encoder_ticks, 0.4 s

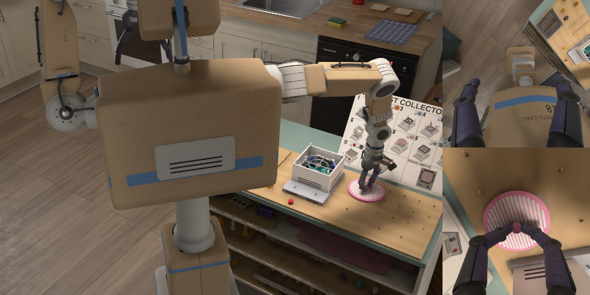R joints 58 81 -122 71 -27 13 -29, 159 -650 34, 0 0 -100, -47 88 0, 12, tips 0 -14 145, 0 15 146. L joints 158 2 -109 93 -70 67 -89, 275 72 559, 0 0 -100, 0 -100 0, 126, tips 0 75 146, 0 -74 147. Torso joints 701. Base. Camera -1074 140 1148, 81 -17 -56, -22 -97 -2
2707,2973,662,2852,1741,2193,1717,12,0,-14,145,0,15,146,3845,2073,813,3103,1247,2811,1037,126,0,75,146,0,-74,147,701,0,0,2048

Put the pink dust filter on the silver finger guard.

2737,3002,675,2882,1700,2179,1697,0,0,-7,143,0,5,143,3845,2074,813,3104,1247,2811,1037,126,0,75,146,0,-74,147,701,0,0,2048
